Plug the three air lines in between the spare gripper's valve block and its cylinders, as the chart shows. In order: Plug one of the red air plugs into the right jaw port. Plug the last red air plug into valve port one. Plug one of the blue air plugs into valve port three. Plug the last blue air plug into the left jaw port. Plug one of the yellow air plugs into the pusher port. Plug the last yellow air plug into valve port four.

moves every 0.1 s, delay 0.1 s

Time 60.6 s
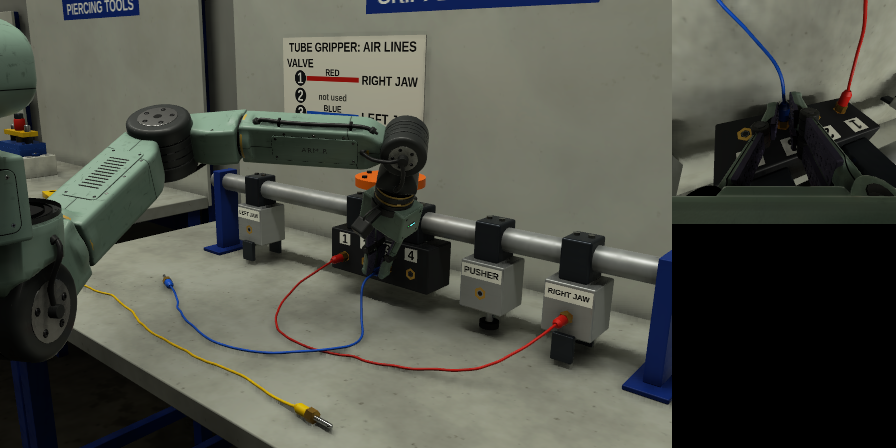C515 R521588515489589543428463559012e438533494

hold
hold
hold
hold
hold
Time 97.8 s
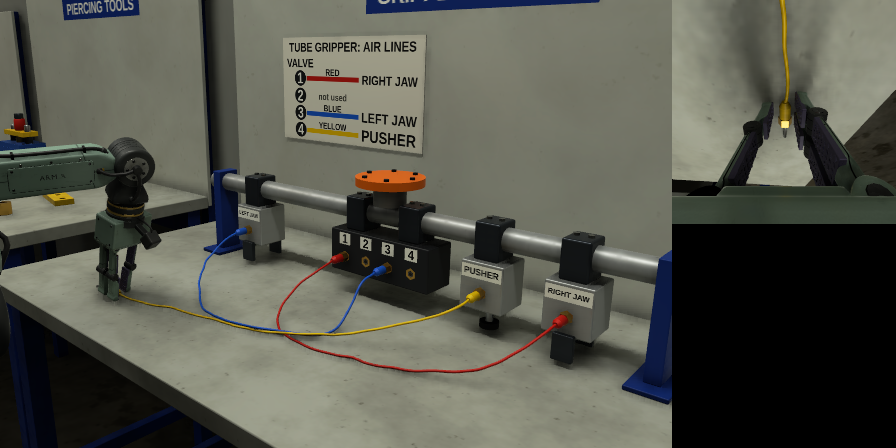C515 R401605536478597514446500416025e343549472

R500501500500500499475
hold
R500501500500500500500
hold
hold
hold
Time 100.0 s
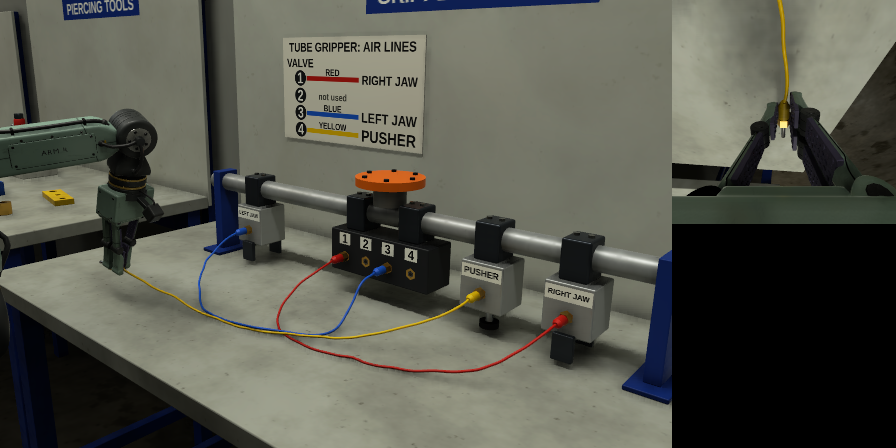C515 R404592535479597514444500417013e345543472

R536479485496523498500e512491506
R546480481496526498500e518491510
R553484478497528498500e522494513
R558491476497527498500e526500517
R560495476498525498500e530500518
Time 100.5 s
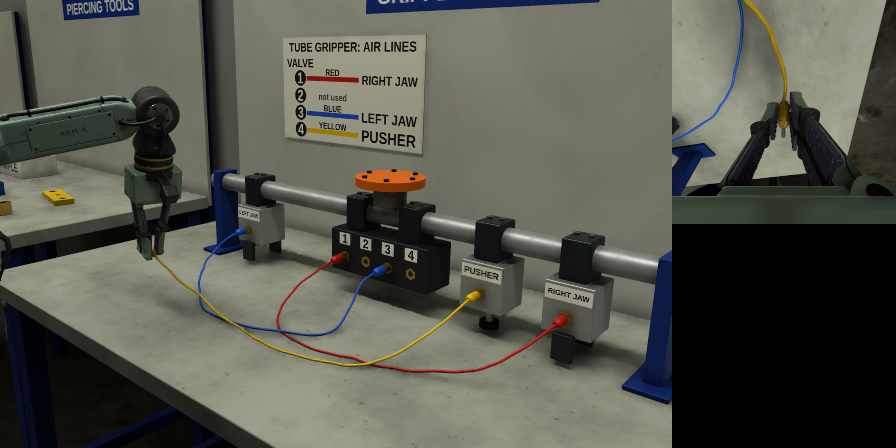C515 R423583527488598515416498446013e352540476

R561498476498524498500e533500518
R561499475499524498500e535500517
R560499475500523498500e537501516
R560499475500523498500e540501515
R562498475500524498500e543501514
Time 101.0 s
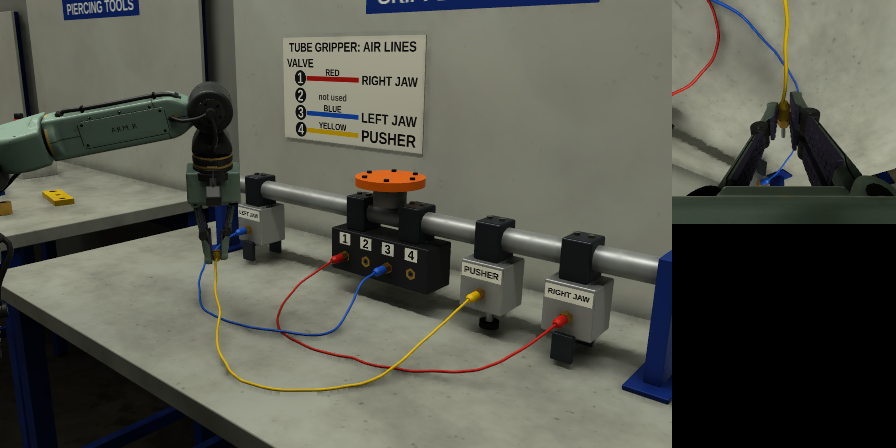C515 R455581514497599516401499487013e370539485

R562498475501524498500e545499511
R561499475502524498500e547501509
R561499476502524498500e548501506
R561499476502524498500e549502504
R560499477503523498500e549501501
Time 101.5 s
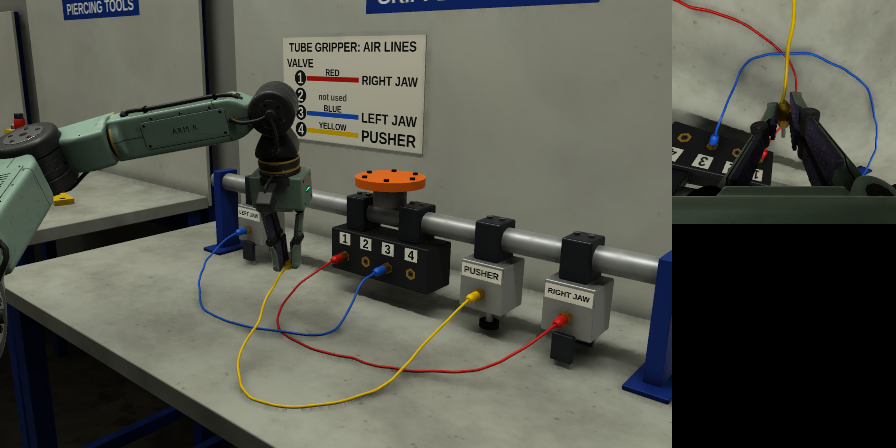C515 R486581501506598517404501529013e394539490

R557503482503521498500e546503499
R551507491503518499500e540504497
R541512501502514499500
R531515509502511498500
R523516513502507498500
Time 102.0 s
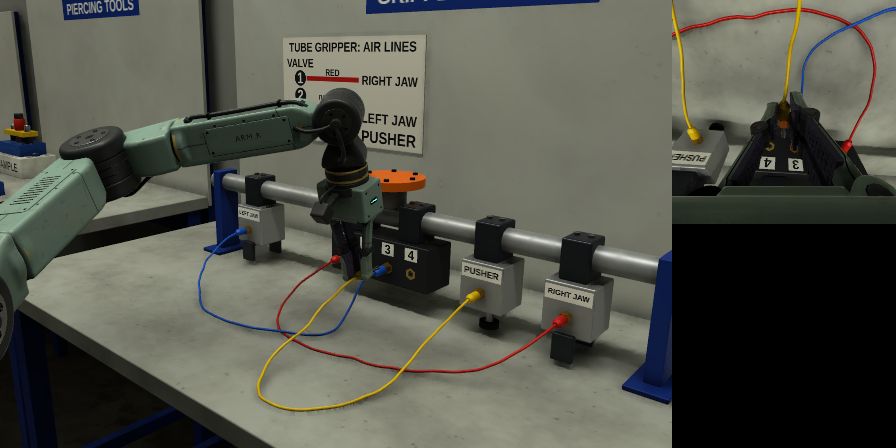C515 R513583494513598518420500560013e417541489

R515514513502504499500
R508509509501502500500
hold
hold
R499500501
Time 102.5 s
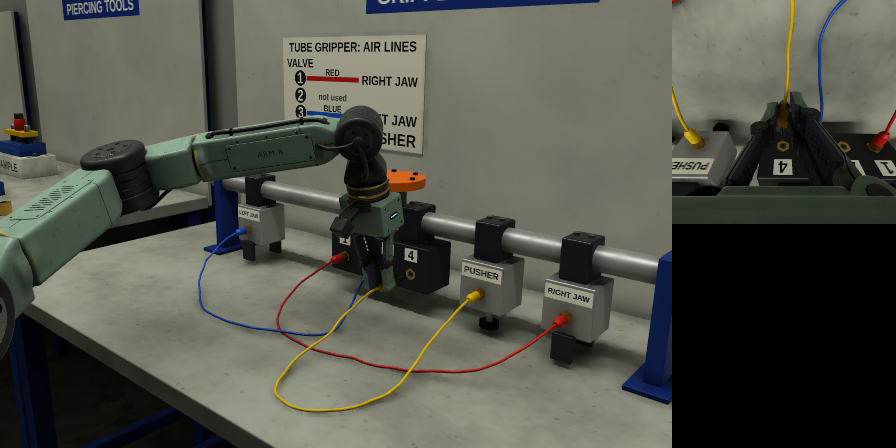C515 R521589498516597518425500567013e422545489

hold
hold
R505500505500501500500
R509499509
R510500510
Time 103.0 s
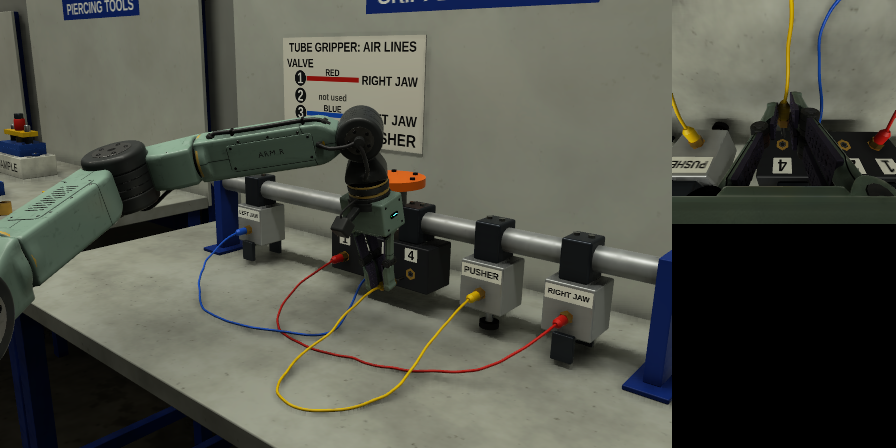C515 R522588500516597518426500567013e423546489

R509500509
R508500509
R508500510e507498497
R510500511501500499500e508498497
R511501512e511501497
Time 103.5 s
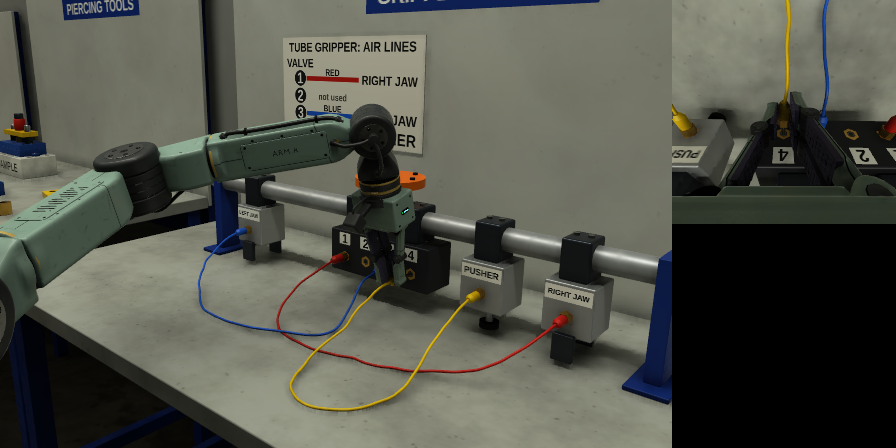C515 R526588504516597518426500567013e427546488

R512501512e512501496
R511501512
R508501509
hold
hold
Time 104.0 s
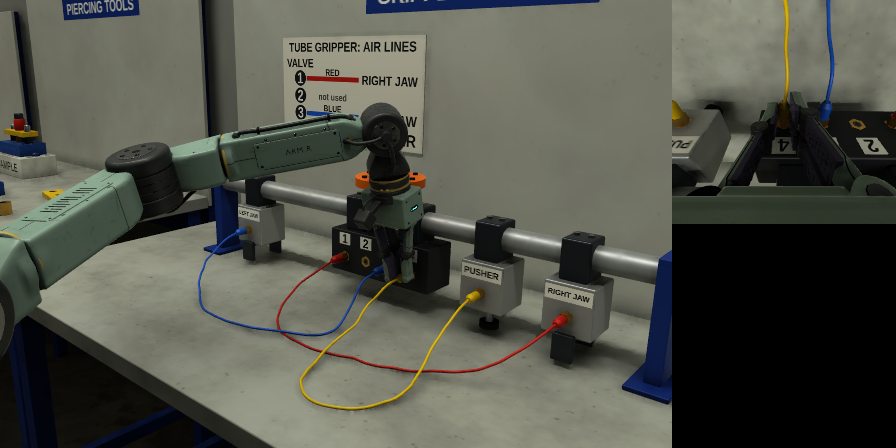C515 R530588508515597517426500567013e432546486

R502501502
R500501500
hold
R500501500
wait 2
R500501500500500500514
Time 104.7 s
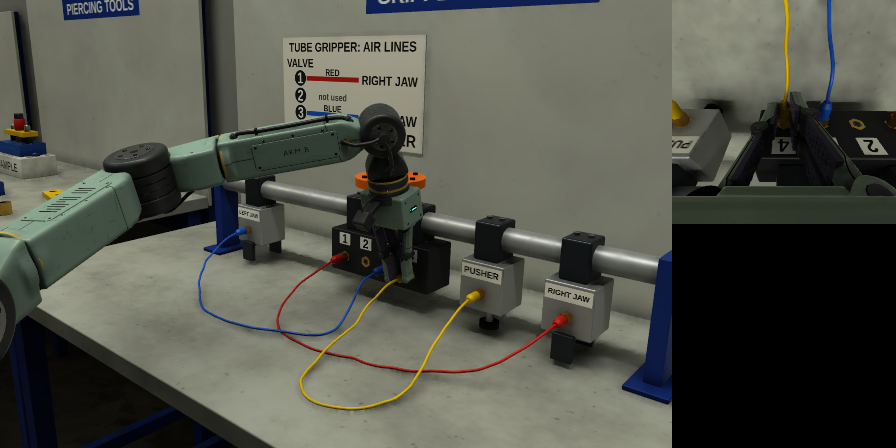C515 R529588508516597518426500567013e431546487

R500501500500500500511
hold
hold
hold
hold
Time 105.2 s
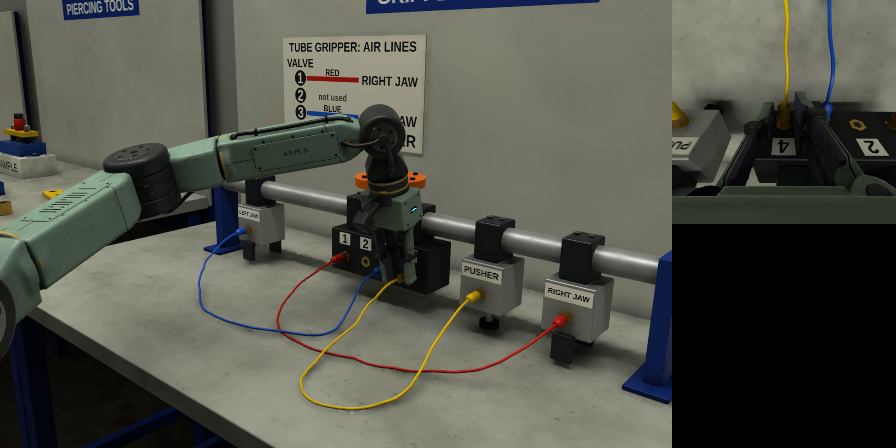C515 R529589508516597518426500567024e431546487

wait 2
R496493495
R491486490
R486479485501500497500
R483477482503500494516
R481476480507500489500e459487507
R480476478511501485500
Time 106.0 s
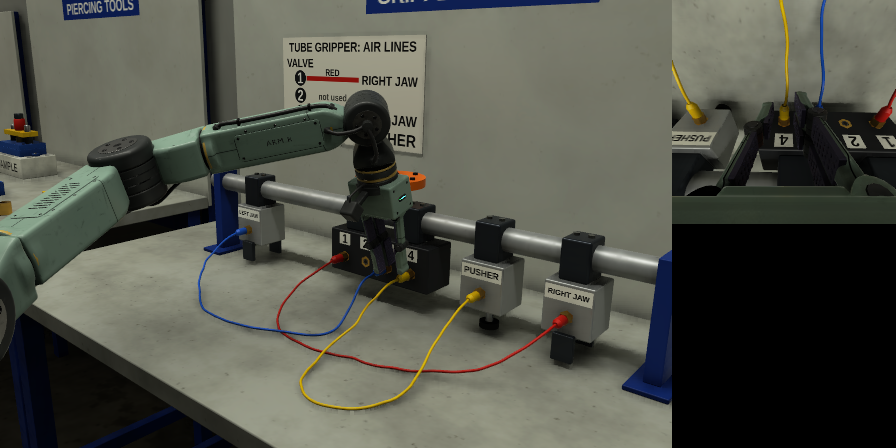C515 R524581502520596520426502567026e424543488

R479476477513501481500
R480478478513501479500
R482480479512501479500
R484482480511501481500e460502499
R488486485509501486500
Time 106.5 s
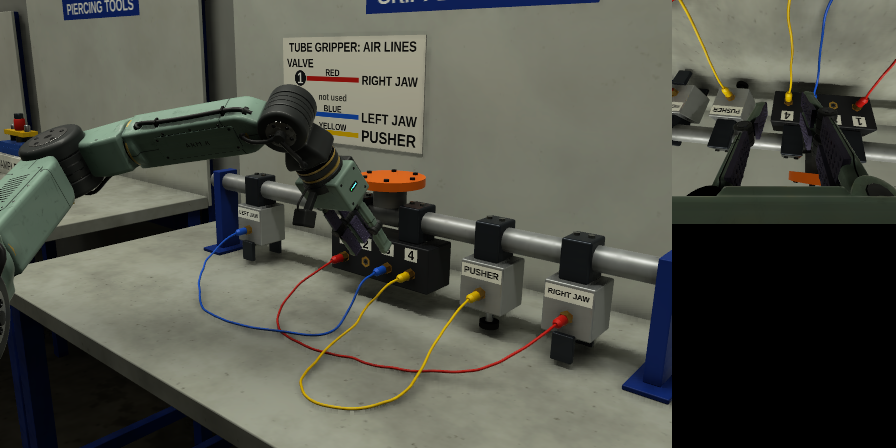C515 R514569491550577540429511569040e398541491

R491491490506501491500
R496495495503501495500
hold
hold
hold
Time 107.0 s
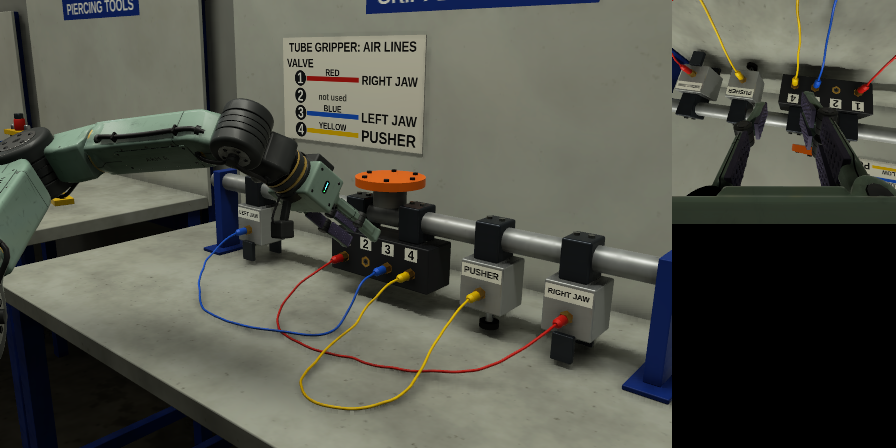C515 R510565486562564546432515572040e390541490

hold
hold
hold
hold
hold
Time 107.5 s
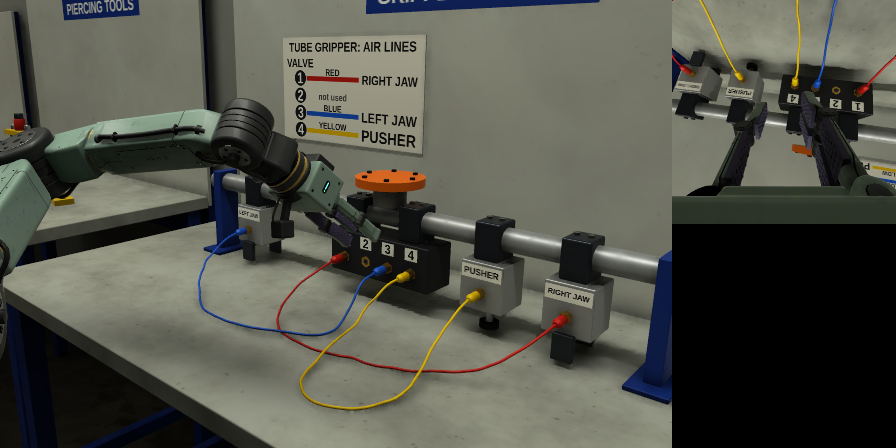C515 R510565486562564546432515572040e390541490

hold
hold
hold
hold
hold
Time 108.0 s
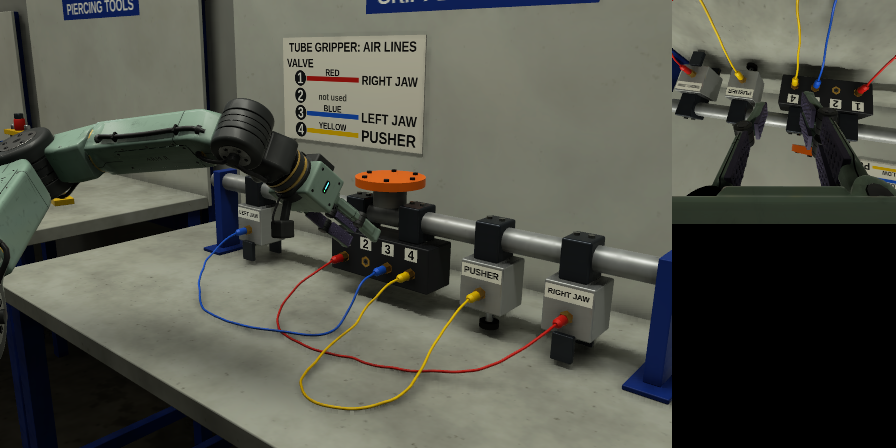C515 R510565486562564546432515572040e390541490

done
